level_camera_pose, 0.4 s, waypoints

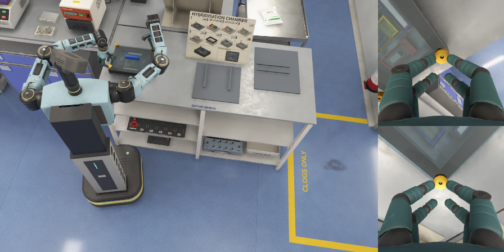R -176 1572 1464, 0 100 0, -57 0 82, 17, tips 19 -17 131, 19 16 130, -19 14 131, -19 -15 130. L -473 1571 1316, 0 100 0, -70 0 -72, 16, tips 19 17 131, 19 -16 131, -19 -14 130, -19 15 130. Base. Camera 1660, 2 88 48, 100 -3 0
R456893616500600500443500582017t500500500i500500500m500500500r500500500 L382893579500600500430500428016t500500500i500500500m500500500r500500500 B500500500

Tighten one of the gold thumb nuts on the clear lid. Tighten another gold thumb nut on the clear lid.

R453892618500600500404500527022t500498500i500504501m500505501r500497501 L380892576500600500492500400022t500502500i500496500m500495501r500504501
